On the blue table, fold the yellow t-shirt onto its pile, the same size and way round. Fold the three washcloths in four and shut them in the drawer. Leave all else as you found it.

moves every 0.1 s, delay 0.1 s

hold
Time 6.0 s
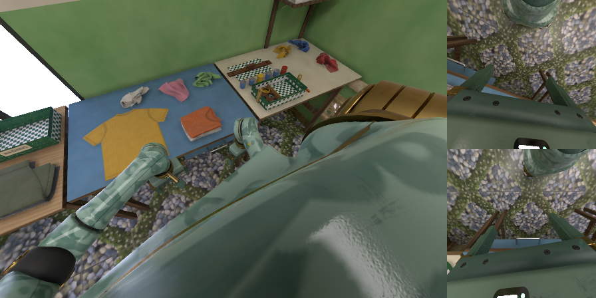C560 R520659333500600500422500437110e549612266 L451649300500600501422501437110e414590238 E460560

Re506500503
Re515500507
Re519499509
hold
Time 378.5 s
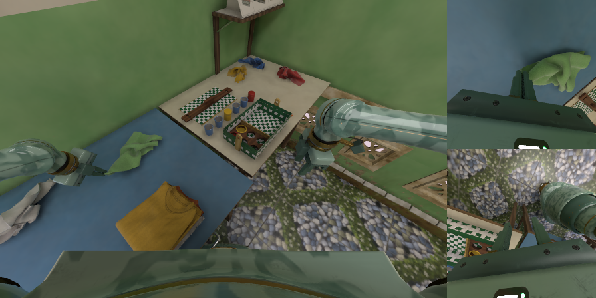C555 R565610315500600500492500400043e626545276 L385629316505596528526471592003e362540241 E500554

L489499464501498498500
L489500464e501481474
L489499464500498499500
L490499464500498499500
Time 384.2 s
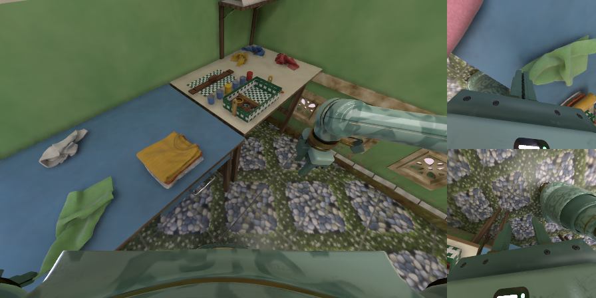C555 R565610315500600500492500400043e625545276 L371632242506594534512466593003e369509213 E500554

hold
E501500
E515498
E542495
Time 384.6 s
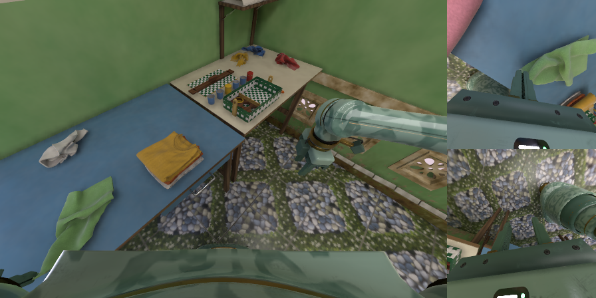C555 R565610315500600500492500400043e626545276 L371632243506594534513466593003e369509213 E500554

E576492
E607489
E626486
E631485
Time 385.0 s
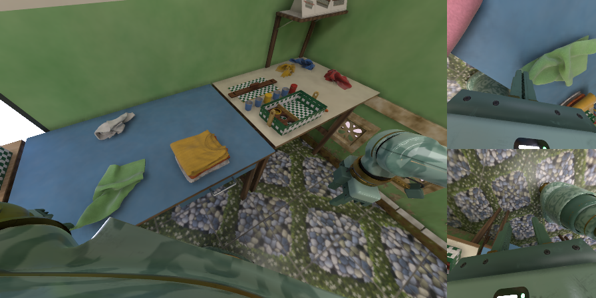C553 R588611288500600500460500409043e632545231 L382633284517594530543466584003e370509257 E520552

E620487
E594490
E559494
hold
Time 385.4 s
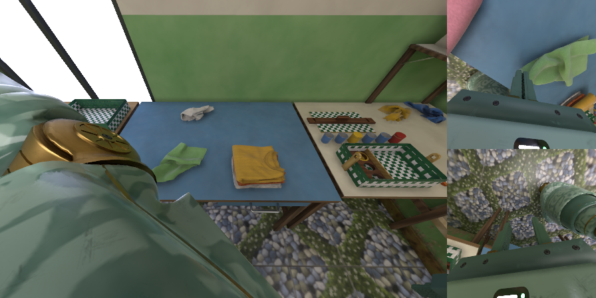C549 R604612239500600500421500439043e615546168 L420634334529594518577466553003e397510315 E548549

hold
hold
hold
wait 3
L501500500
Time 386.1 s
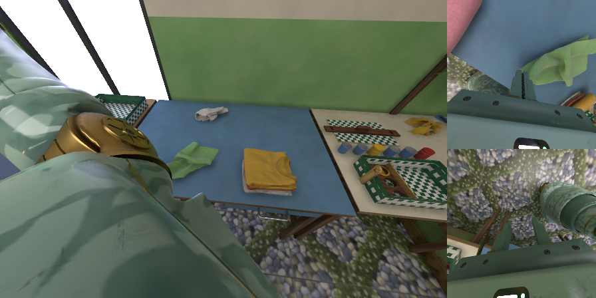C549 R604612232500600500417500444043e611546160 L427634339530594516581466548003e402510322 E552549

L502500501 B499500502
L503499502500501500500 B499500504
L505499502 B500500506
L507500503500501500500 B500500507
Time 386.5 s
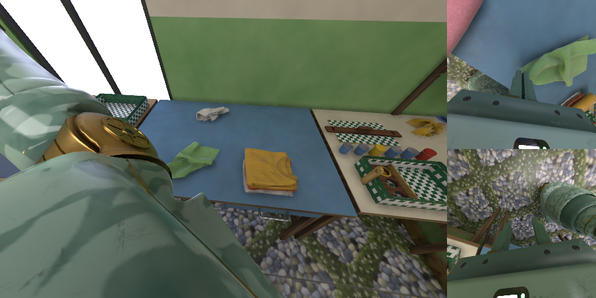C549 R604612232500600500417500444043e611546160 L428634339530594516581466547003e403510322 E552549

L508500504500502500500 B500500509
L509500504500502500500 B500500511
L511500505500502499500 B499500512
L512500506500503500500 B499500513
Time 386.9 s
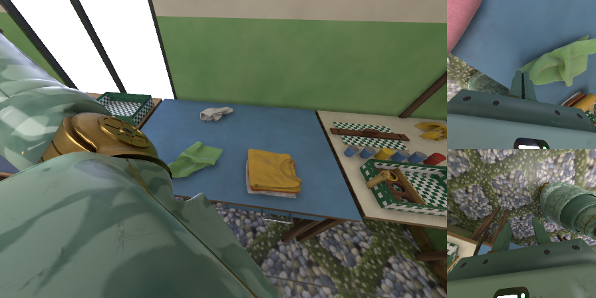C549 R604612232500600500417500444043e611546160 L431634341531594515582466545003e402511322 E552549

L513499506500503500500e507501510 B499500515
L515499507500503500500e514498518 B499500516
L515500507500503500500e516498519 B500500517
L517500507501504500500e516499518 B500500518
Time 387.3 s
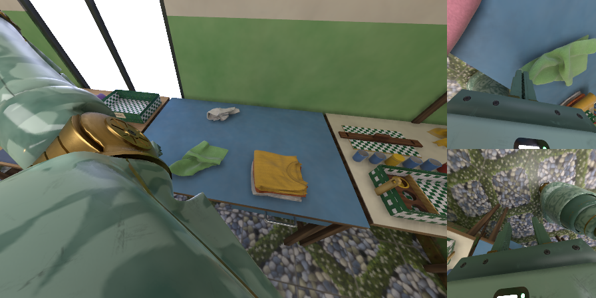C549 R604612232500600500417500444043e611546160 L438634344531594513585466541003e405512326 E552549

L518500508501504500500e516499517 B499500519
L518500507500504500500e515500516 B499500521
L519500507500504499500e516500516 B499500522
L521499508500504499500e517500515 B499500522
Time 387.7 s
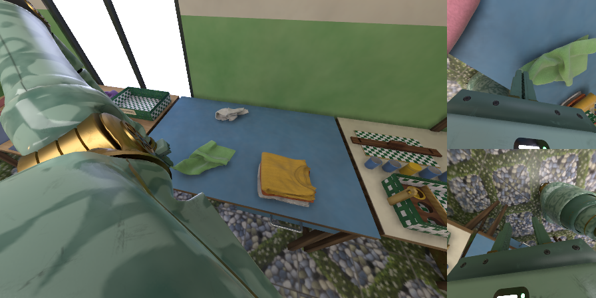C549 R604612232500600500417500444043e611546160 L446634347532594512587466536003e413511334 E552549

L522500507500505500500e517500514 B499500522
L522500506500505500500e516501513 B499500523
L523499506500505500500e517501513 B499500524
L523499507500505500500 B499500524
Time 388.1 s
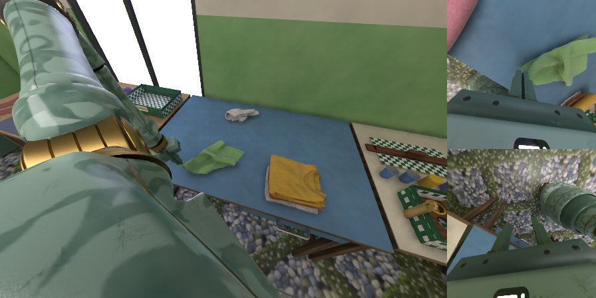C549 R604612232500600500417500444043e610546159 L455634350533594509589466529003e420512340 E552549

L523500506500505500500 B499500524
L523500505500505500500 B499500524
L523499504500504499500 B499500524
L524499504500504499500 B499500524
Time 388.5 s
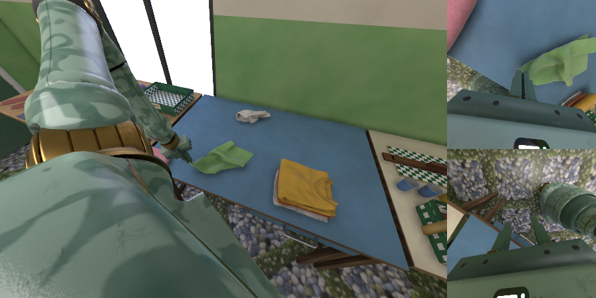C549 R604612232500600500417500444043e610546159 L465634352533594506591466522003e429512346 E552549

L523499504500505500500 B499500524
L523500503500505500500 B499500523
L523500503500505499500 B499500523
L522499502500504499500 B499500522
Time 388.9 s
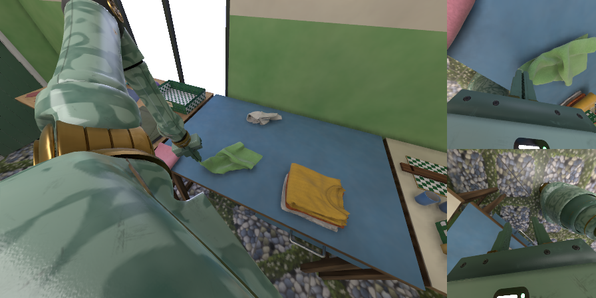C549 R604612232500600500417500444043e610546160 L476634354534594504593466515003e438512350 E552549

L520499502500504500500 B499500521
L520500501500504500500 B499500520
L519500501500504500500 B499500520
L518499501500504500500 B499500519
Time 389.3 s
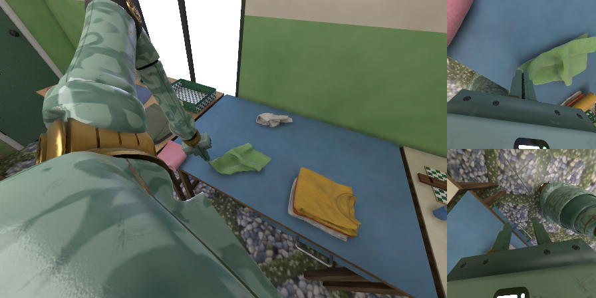C549 R604612232500600500417500444043e610546160 L485634355534594502594466509003e447513352 E552549

L517499501500503499500 B499500517
L516499500500503499500 B499500516
L514499500500503500500 B500499515
L512499500500503500500 B500500514
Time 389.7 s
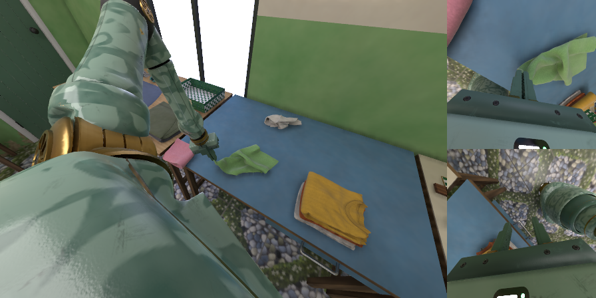C549 R604612232500600500417500444043e611546160 L492634355534594500594466504003e453513354 E552549

L512500499500502500500 B499500512
L510500499500502500500 B499500510
L508499499 B500500509
L507499500500501500500 B500500507
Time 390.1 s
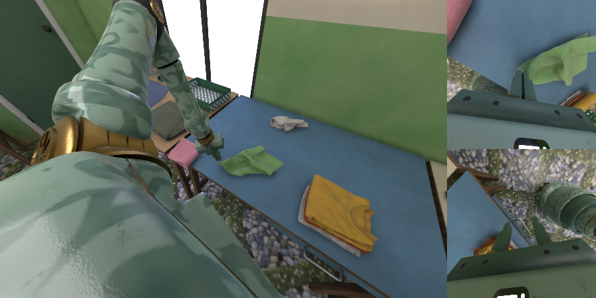C549 R604612232500600500417500444043e611546160 L497634355534594499594466501003e458513354 E552549

L505500500500501500500 B500500506
L503500499 B500500504
L502499500 B500500502
L496499500 B500500501
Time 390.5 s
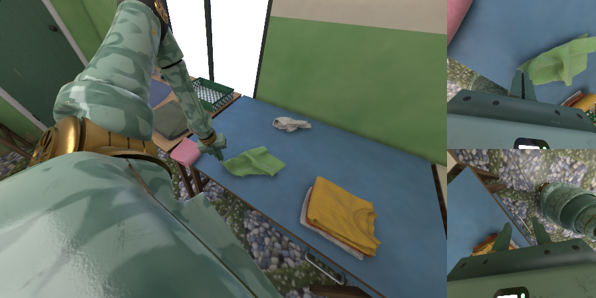C549 R604612232500600500417500444043e611546160 L499634355534594498594466500003e459513354 E552549

L496499498500499500500 B500502503
L503500495500500500500 B500505506
L511501493500501500500e510501501 B500508509
L517500491500502499500e516500500 B501510512
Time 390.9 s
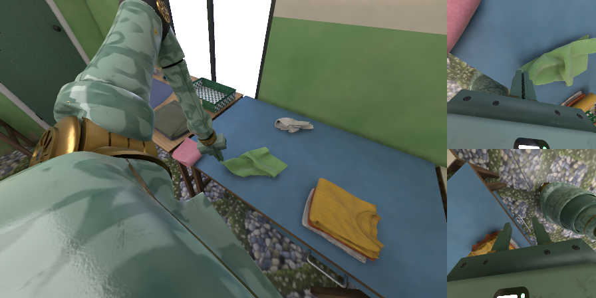C549 R604612232500600500417500444043e611546160 L499634354534594498594466499003e461513354 E552549

L520499488499503499500e523500499 B501512515
L522499486499503500500e526500498 B501513517
L523499485500503500500e527498497 B501514518
L523500485500504500500e528500496 B501514518
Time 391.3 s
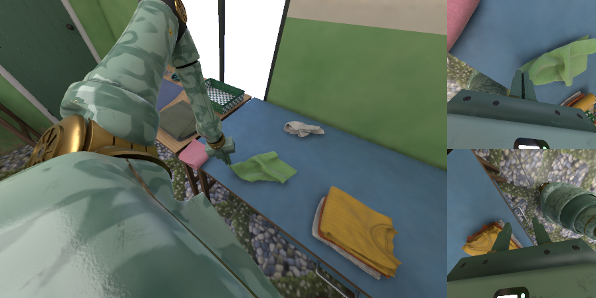C549 R604612232500600500417500444043e611546159 L508634348534594497594466496003e471512353 E552549

L521500486500504500500 B501514516
L519499487500503500500 B501512515
L516499489500502499500 B501510513
L512499491e506502499 B501508510
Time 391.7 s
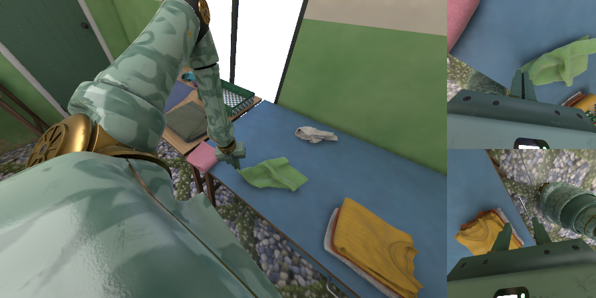C549 R604612232500600500417500444043e611546159 L518634342534594495594466491003e483512350 E552549

L507500494500501500500e502501500 B500506506
L503500497e501500500
L501499498e498500501
Le498501501
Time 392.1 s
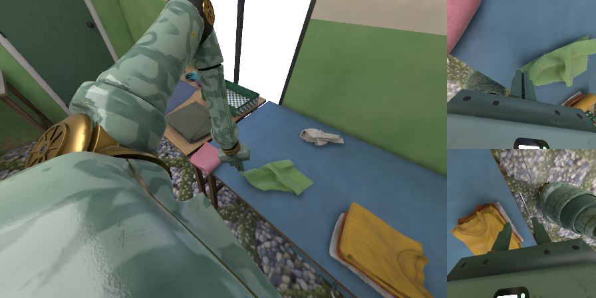C549 R604612232500600500417500444043e611546160 L520634340534594494593466489003e484512350 E552549

hold
hold
hold
hold
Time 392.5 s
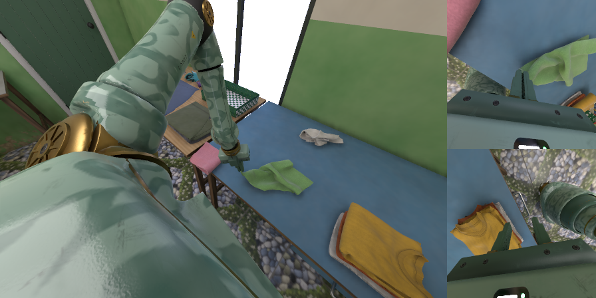C549 R604612232500600500417500444043e611546161 L520634340534594494593466489003e484513351 E552549

hold
L500499501
L500496503500499500500
L499492506499497500500
L499489510499496499500
L498485513499494499500
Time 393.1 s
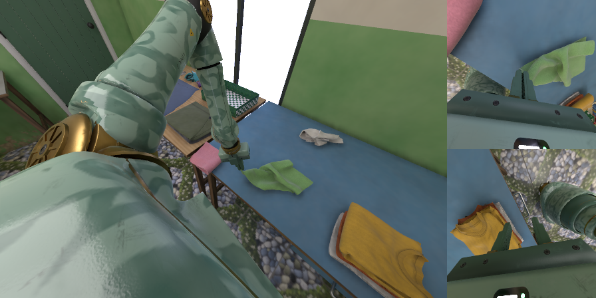C549 R604612232500600500417500444043e611546161 L520632341534594495594466491003e482511351 E552549

L498481516498493499500
L497478518497492499500
L496474520497490499500
L495471520497489499500
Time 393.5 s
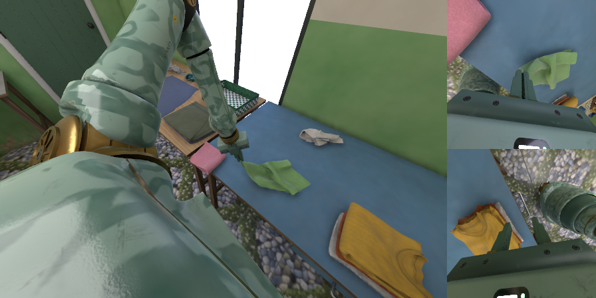C549 R604612232500600500417500444043e611546161 L519625348536593495593464501003e474506350 E552549

L493469520497488498500
L491467519497487498500e467483491
L491466516496486498500e463485490
L490466513495486497500e461489489
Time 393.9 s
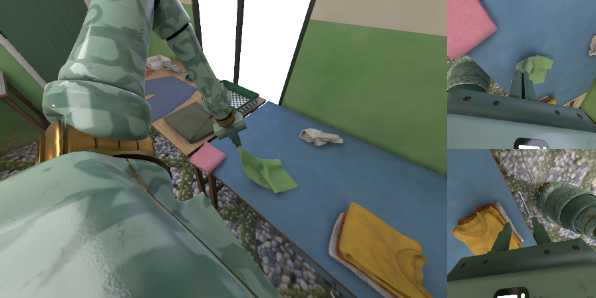C549 R604612232500600500417500444043e611546160 L517611357539592498591462520003e461497347 E552549

L491468508495486496500e458494489
L495472502495487495500e457502491
L500477498496490496500e458512495
L504483495496494496500e457528501
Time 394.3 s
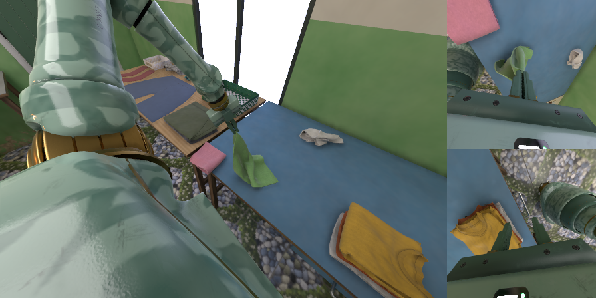C549 R604612232500600500417500444043e611546161 L513597361544590500582459540003e443495342 E552549

L507487494497496496500e458543504
L508490494497497497500e463553506
L509491494497498497500e472558506
L508492495e481560505
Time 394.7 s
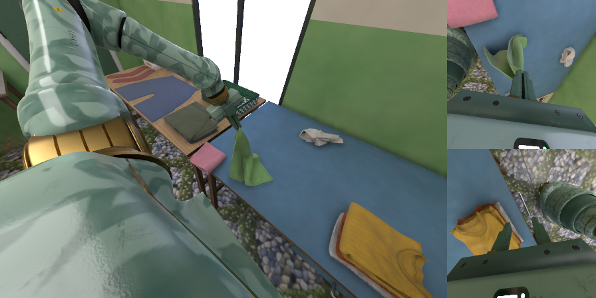C549 R604612232500600500417500444043e611546160 L516591359549587499577457547003e425512344 E552549

L508494495499499498500e488556503
Re500501500 L508495495499499498500e497543503
L508495494499500499500
L509494494498501498500
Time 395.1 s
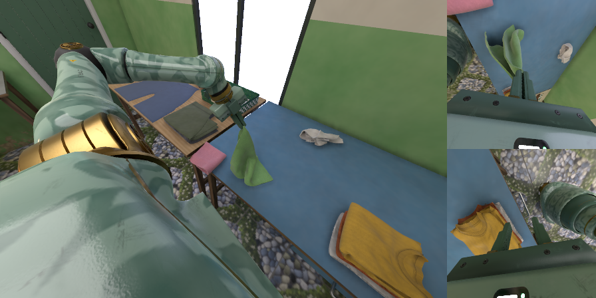C549 R604612232500600500417500444043e611547160 L519588357552585498575456549003e420535345 E552549

L511492494498501498500e506513504
L514491493498501498500e510510506
L517488492498502497500
L519487491498502497500
